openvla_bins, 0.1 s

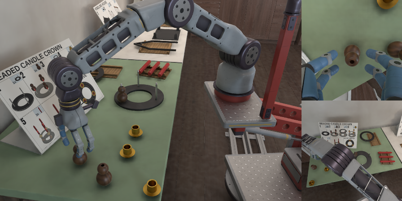R -233 142 866, 0 85 52, 69 38 -62, 57, tips 18 -36 146, 18 37 146, -18 36 146, -18 -37 146. Base. Camera 644, 0 -86 -52

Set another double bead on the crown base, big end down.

129 137 133 128 128 128 97 128 129 128 128 127 128 128 127 128 128 129 128 128 128 128
